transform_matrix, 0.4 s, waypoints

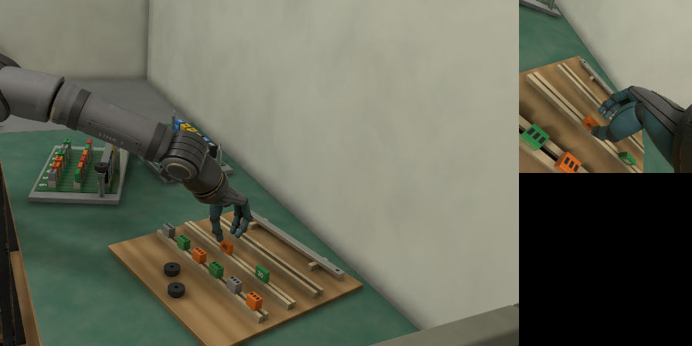R 599 -284 66, 5 1 -100, 97 22 5, 23, tips 12 21 105, 20 57 105, 5 57 105. Base. Camera 181 -1110 590, 45 80 -39, 89 -45 11
matrix: -0.222 0.974 0.050 0.599 0.975 0.222 0.011 -0.284 -0.001 0.051 -0.999 0.066; gripper: 0.023; thumb: 0.012 0.021 0.105; index: 0.020 0.057 0.105; middle: 0.005 0.057 0.105
base: 0.000 0.000 0.000

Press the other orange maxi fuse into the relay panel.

matrix: -0.222 0.974 0.050 0.600 0.975 0.222 0.011 -0.283 -0.001 0.052 -0.999 0.042; thumb: 0.013 0.022 0.104; index: 0.020 0.057 0.106; middle: 0.005 0.057 0.106
